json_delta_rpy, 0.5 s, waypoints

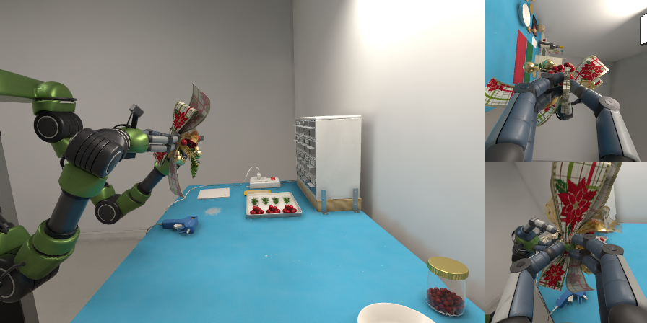R 598 -79 317, 60 80 -8, 74 -59 -31, 4, tips 0 -10 142, 12 15 147, -12 8 144. L 623 10 311, 44 -90 2, 3 3 100, 1, tips 0 9 144, 12 -8 146, -12 -8 145. Camera 808 -790 364, -3 99 -17, 100 2 -6

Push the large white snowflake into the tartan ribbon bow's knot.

{"right": {"position": {"x": -0.1, "y": -0.1, "z": 0.0}, "rotation": {"roll": -0.4, "pitch": 0.7, "yaw": -0.2}, "grip": 0.00, "thumb": {"thumb_x": 0.0, "thumb_y": 19.7, "thumb_z": -10.9}, "index": {"index_x": 0.0, "index_y": -21.5, "index_z": -10.1}, "middle": {"middle_x": 0.0, "middle_y": -14.6, "middle_z": -7.3}}, "left": {"position": {"x": -0.3, "y": 0.0, "z": -0.2}, "rotation": {"roll": 0.3, "pitch": -0.1, "yaw": 0.1}, "thumb": {"thumb_x": 0.0, "thumb_y": -24.6, "thumb_z": -13.5}, "index": {"index_x": 0.0, "index_y": 25.6, "index_z": -15.7}, "middle": {"middle_x": 0.0, "middle_y": 23.1, "middle_z": -13.0}}}
